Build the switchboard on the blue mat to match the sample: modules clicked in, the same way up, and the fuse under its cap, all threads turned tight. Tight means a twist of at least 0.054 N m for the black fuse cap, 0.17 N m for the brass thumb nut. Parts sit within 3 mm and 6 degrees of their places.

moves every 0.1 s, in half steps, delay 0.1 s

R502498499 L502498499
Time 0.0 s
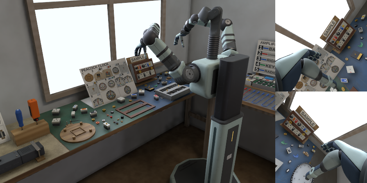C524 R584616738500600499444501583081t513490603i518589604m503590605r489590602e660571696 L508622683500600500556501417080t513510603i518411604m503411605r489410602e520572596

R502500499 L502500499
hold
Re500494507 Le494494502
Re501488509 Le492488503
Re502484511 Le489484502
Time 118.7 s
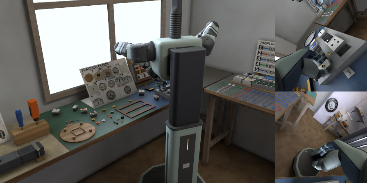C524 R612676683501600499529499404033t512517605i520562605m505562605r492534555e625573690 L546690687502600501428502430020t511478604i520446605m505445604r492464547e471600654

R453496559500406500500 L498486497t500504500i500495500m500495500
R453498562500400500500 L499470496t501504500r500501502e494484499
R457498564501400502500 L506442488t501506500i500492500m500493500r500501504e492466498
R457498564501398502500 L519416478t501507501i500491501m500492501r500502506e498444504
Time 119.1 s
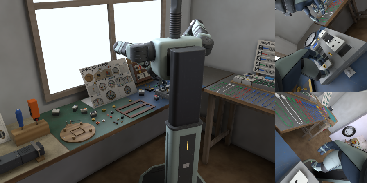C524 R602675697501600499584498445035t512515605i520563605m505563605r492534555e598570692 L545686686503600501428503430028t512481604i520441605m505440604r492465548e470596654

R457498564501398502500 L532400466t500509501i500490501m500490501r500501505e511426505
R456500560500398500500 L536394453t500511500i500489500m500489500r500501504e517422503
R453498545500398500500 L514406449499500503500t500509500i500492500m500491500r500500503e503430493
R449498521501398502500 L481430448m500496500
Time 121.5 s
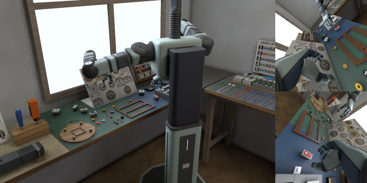C524 R534684670500600500407500464035t512515605i520563605m505563605r492534555e576571687 L440658634502600500449501414057t512496605i520426605m505426605r492466555e440605551

R492512488498480501500 L373498454499474503500
L377498456497474502500
R503500498 L382508463497474502500
L391524476498476504500
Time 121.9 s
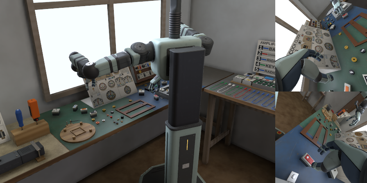C524 R532686668500600500412500452035t512515605i520563605m505563605r492534555e574573687 L413658624502600500467501406057t512496605i520426605m505426605r492466555e439602552

L412554500498480504500
L433580519499482503500
L452588529499486503500
L464584532499490503500
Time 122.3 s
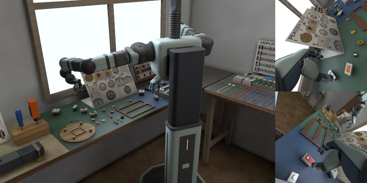C524 R532686668500600500412500452035t512515605i520563605m505563605r492534555e574573687 L396671625502600500481500402057t512496605i520426605m505426605r492466555e434598562

L475570527499492503500
L484552519501494504500
L494532512
L500512507
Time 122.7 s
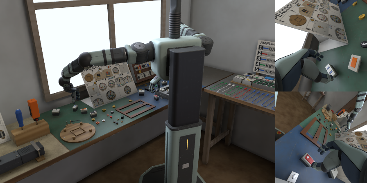C524 R532686668500600500412500453035t512515605i520563605m505563605r492534555e574573687 L390686630500600499486500401057t512496605i520426605m505426605r492466555e430595573

L504500502500500500500
hold
hold
L504496499
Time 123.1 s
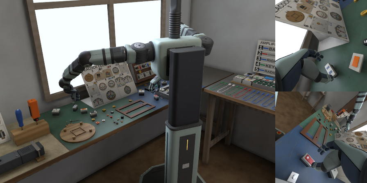C524 R532686668500600500412500453035t512515605i520563605m505563605r492534555e574573687 L390687631500600500486500401057t512496605i520426605m505426605r492466555e430595574

R503500501
R506506498
R509514499
R511520498
R512524499503500501500
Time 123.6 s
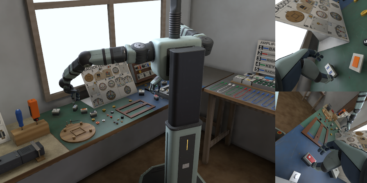C524 R533689668500600499412500452035t512515605i520563605m505563605r492534555e574576688 L390687631500600500486500401057t512496605i520426605m505426605r492466555e430595574

R509528499
R504526499
R503522498
R503516498
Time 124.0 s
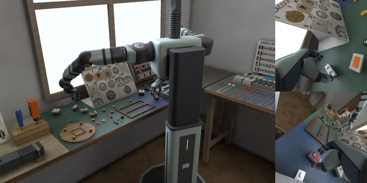C524 R534695668500600501412500452035t512515605i520563605m505563605r492534555e574581688 L390686631500600500486500401057t512496605i520426605m505426605r492466555e430595574

R503508498
hold
Rt501502500
Rt501506500i500497500m500496500
Rt500509500i500493500m500493500
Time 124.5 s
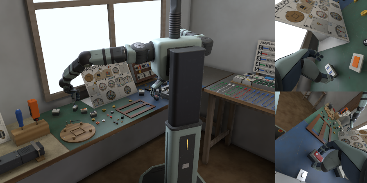C524 R534696668500600501412500452032t513517605i520562605m505562605r492534555e574582689 L390687631500600500486500401057t512496605i520426605m505426605r492466555e430595574

Rt500506500i500490500m500490500
Rt500505500i500496500m500495500
Rt500504500i500495500m500495500
Rt501508498i499497499m500497499
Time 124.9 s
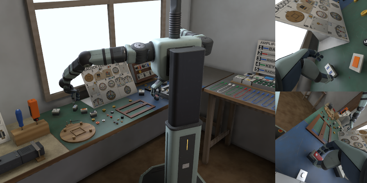C524 R534696668500600501412500452020t513523605i520555605m505555606r492534555e574582689 L390687631500600500486500401057t512496605i520426605m505426605r492466555e430595574

Rt502521492i499491497m499491496r500500498
Rt504532485i498485494m499486493
R502490499t504532484i498484494m499485492r500500497
R502476499t504532485i497482494m499483492
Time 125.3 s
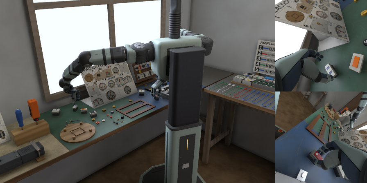C524 R534695668500600501412500452016t513526604i520555605m505554605r492534553e574581689 L390687631500600500486500401057t512496605i520426605m505426605r492466555e430595574

R502448499i497482493r500500498
R503420498r500500498
R503416498r500500498
R503434498t502531485m501485493r500500498
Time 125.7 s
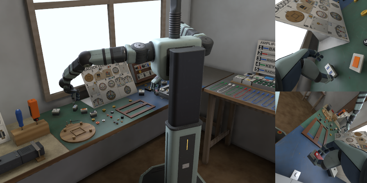C524 R534681668500600501412500453016t513525604i518555605m503553605r492534551e575568686 L390686631500600500486500401057t512496605i520426605m505426605r492466555e430595574

R502462499
R503484501t502530486i499483494m501486493r500501498
hold
hold
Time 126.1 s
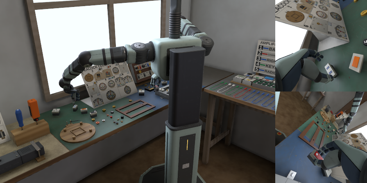C524 R534676668500600501412500453016t513525604i519554605m504553605r492535549e576563684 L390687631500600500486500401057t512496605i520426605m505426605r492466555e430595574

R503496501500502500500t502529487i499484494m501486494r500501498
R503486508500514500500t501528487
R504472519500530500500
R504450538500558500500t501527488i498485495m499486494
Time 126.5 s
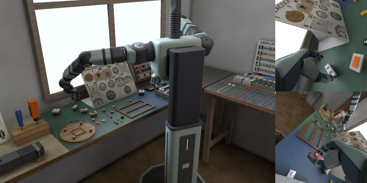C524 R534673670500600500407500462016t511525604i520554605m506554605r492536547e579560684 L390687631500600500486500401057t512496605i520426605m505426605r492466555e430595574

R505432557501580502500
R507430566501594502500t504527489i498487496m499487494
R505442567501600502500t504526490i499488496
R505462567501600502500t504525490
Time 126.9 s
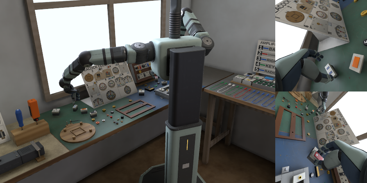C524 R535660683500600501404500527016t510525604i520554605m505554606r492536547e583546677 L390686631500600500486500401057t512496605i520426605m505426605r492466555e430595574

R502482567501598502500t504524491e462480466
R502494567501598502500i498489496m500488494e465502485
R507500566499598503500t504523491e446512481
R516504552499600503500m500488495e430520476
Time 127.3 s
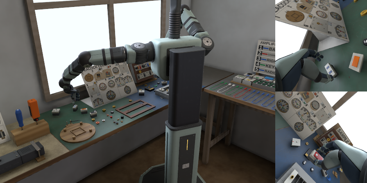C524 R536658698499600501445499584017t511525604i520553605m505554605r492536547e575545671 L390687631500600499486499401057t512496605i520426605m505426605r492466555e430595574

R526510531501602502500t504526489i498488495m499487494e439536493
R539528504501604502500t504529488i498486495m499486494e457564525
R554552482500604500500t504530487i498485495m499485493e458588538
R562576470500600500500t505531485i498484494e458608538
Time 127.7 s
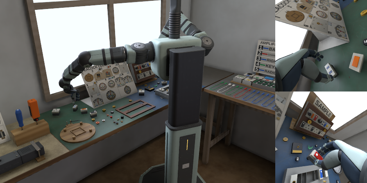C524 R543663700499600502517498599016t511525604i520554605m505554605r492536547e566556674 L390686630500600500486500401057t512496605i520426605m505426605r492466555e430595574

R561588465500596500500t505531486e462610529
R549576469500576500500t505530486i498485494
R533552477501552502500t504529487
R519526485501528502500
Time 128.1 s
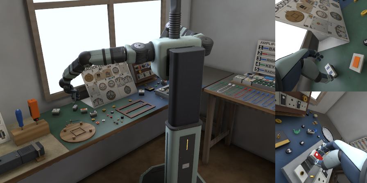C524 R553678695499600503566498575016t512525604i520553605m505554605r492536547e560574679 L390687631500600499486499401057t512496605i520426605m505426605r492466555e430595574

R510508493t504528488i498486495
Rm500486493
R502500499t505527489m500486494
Ri497487495
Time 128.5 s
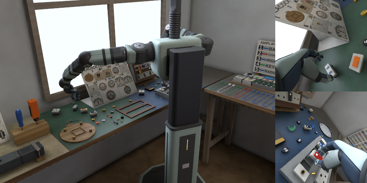C524 R553679694499600503570498572016t512525604i521553605m506554605r492536547e560575679 L390686631500600500486500401057t512496605i520426605m505426605r492466555e430595574

Rt504526489m498487494
hold
L506494498
Rt504528488i498486495m499486494
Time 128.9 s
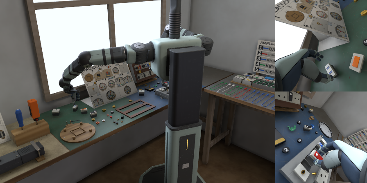C524 R553680694499600503569498572017t512525604i519554605m505554605r492536547e560575679 L390686631500600499486500401057t512496605i520426605m505426605r492466555e430595574

L506494498
Rt504529487i499485494m500486493
hold
R504500499
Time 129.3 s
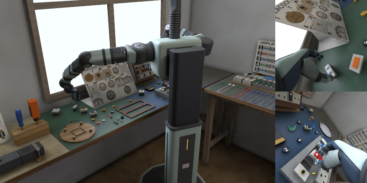C524 R553680694499600503569498572016t512525604i520553605m506554605r492536547e560575679 L391686631500600500486500401057t512496605i520426605m505426605r492466555e430595573

R507502500499504498500
R509504499499506498500
R509506499499506498500
R507508500499506498500
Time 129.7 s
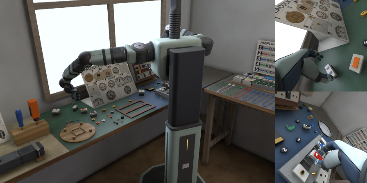C524 R554681694501600502572498570016t512525604i521553605m506554605r492536547e560576679 L390686631500600500486500401057t512496605i520426605m505426605r492466555e430595573

R506514501t504528488i497486495m498486494
R504518499
R503518498
R502512499
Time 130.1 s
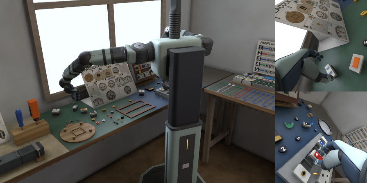C524 R555684694501600502573498569016t512525604i520554605m504554605r492536547e559580680 L390686631500600500486500401057t512496605i520426605m505426605r492466555e430595573

hold
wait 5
R504498499
hold
hold
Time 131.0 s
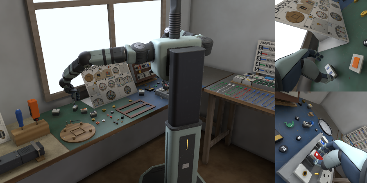C524 R555685695501600502573498569016t512525604i520554605m504554605r492536547e559580680 L390686631500600500486500401057t512496605i520426605m505426605r492466555e430595573

hold
hold
R501500497500502500500
hold
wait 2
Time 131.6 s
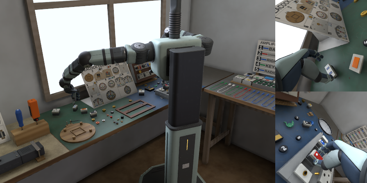C524 R555685694501600502573498568016t512525604i520554605m504554605r492536547e559580680 L390686631500600500486500401057t512496605i520426605m505426605r492466555e430595573

R502502499
R502504499
R502506499
R502506499
R503504498
